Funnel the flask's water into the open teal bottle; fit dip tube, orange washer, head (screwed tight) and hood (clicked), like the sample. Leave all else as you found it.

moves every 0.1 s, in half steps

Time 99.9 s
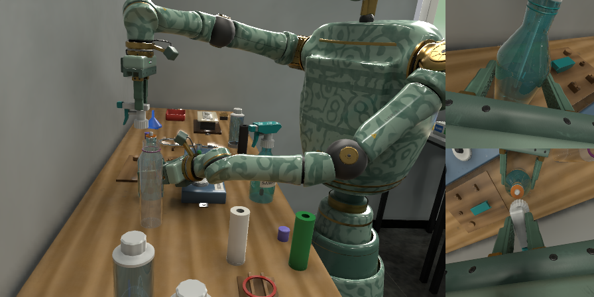C518 R449544461500600500487500401018e496494516 L454586462416529547549501587070e571559425

R508500496500498500500
R518500497
R524500497
R524502499
R522506497
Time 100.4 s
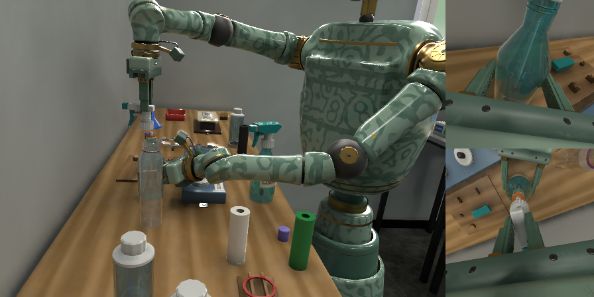C518 R453544460500600500488500401018e495493519 L454586462416529547549501587070e571559426

R518508497
R512512499
R506512500
R502512500
R500510500
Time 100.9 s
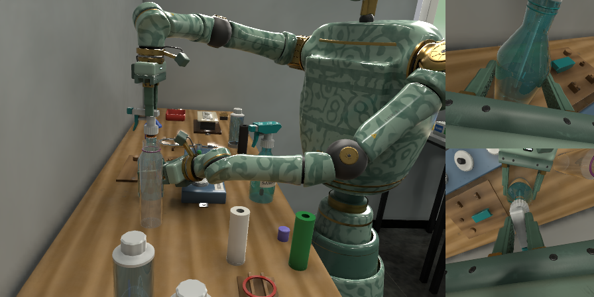C518 R456547460500600500488500401018e494494521 L454586462416529547549501587070e571559425

hold
hold
hold
R500500502
R500502502
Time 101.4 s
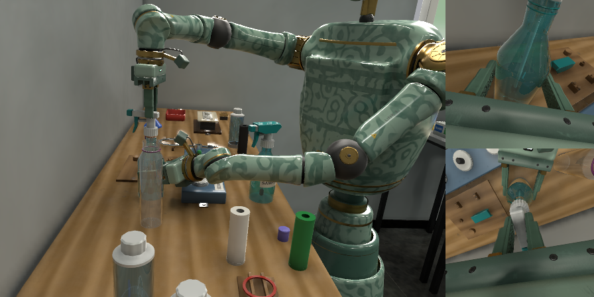C518 R455548460500600500488500401018e494495521 L454586462416529547549501587070e571559426

R500504502
R500506500
R502508500
R502508500
hold
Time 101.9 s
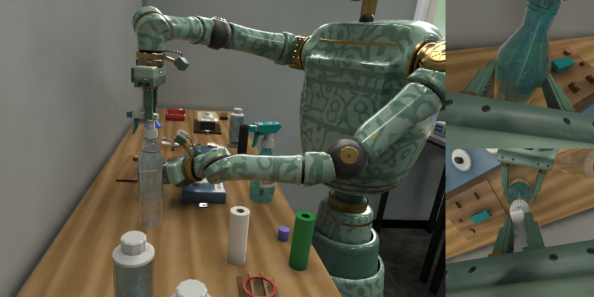C518 R455549460500600499488499401018e494496521 L454586462416529547549501587070e571559426

hold
R500500500
R500496500
R500498498
R502500500
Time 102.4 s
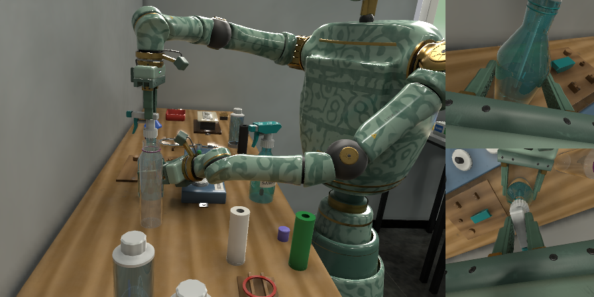C518 R455549460500600500488500401018e494495521 L454586462416529547549501587070e571559425

R502506500
R500508500
hold
hold
R500510500500520502500
